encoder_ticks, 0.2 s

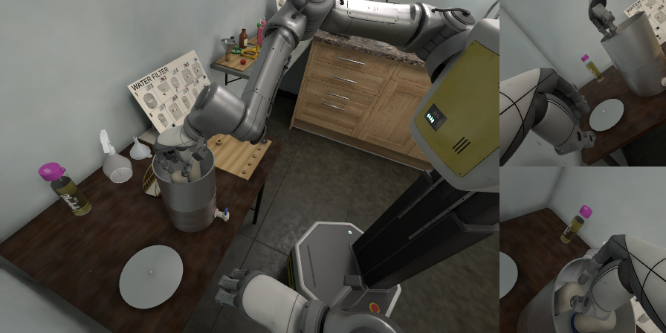R joints 97 20 -105 77 64 -64 103, 771 46 260, 0 -2 -100, 97 -24 0, 10, tips 15 32 134, 17 69 135, 6 47 80, -11 44 72. L joints 21 79 -50 121 10 -23 65, 595 317 223, 34 -16 -93, -84 40 -38, 28, tips 15 -28 134, 25 -73 135, 7 -73 135, -11 -73 131. Torso joints 783. Base. Camera 624 433 710, -6 -68 -73, -100 0 9
3153,2278,854,2923,2780,1314,3224,10,15,32,134,17,69,135,6,47,80,-11,44,72,2290,2943,1482,3426,2162,1783,2788,28,15,-28,134,25,-73,135,7,-73,135,-11,-73,131,783,0,0,2048

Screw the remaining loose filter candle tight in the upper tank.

3134,2341,856,2971,2731,1476,3038,11,15,32,134,16,70,135,6,47,80,-11,44,71,2288,2942,1483,3424,2160,1785,2788,29,14,-28,134,25,-72,135,7,-73,135,-11,-73,131,784,0,0,2048
